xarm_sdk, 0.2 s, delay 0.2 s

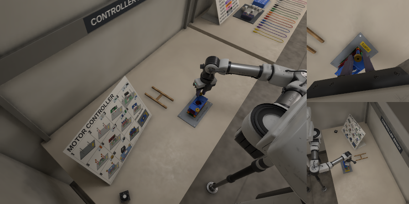R 572 -202 95, 0 -1 -100, -35 -94 1, 29. Base. Camera 291 412 900, 42 -38 -83, -64 -77 2
arm.set_servo_cartesian([571.8, -202.0, 95.3, 179.7, 0.0, -20.6])
arm.set_gripper_position(220)
base.move(0.0, 0.0, 0.0)

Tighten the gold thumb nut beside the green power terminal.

arm.set_servo_cartesian([572.1, -201.3, 95.7, 180.1, 0.0, 30.8])
base.move(0.1, 0.1, 0.0)
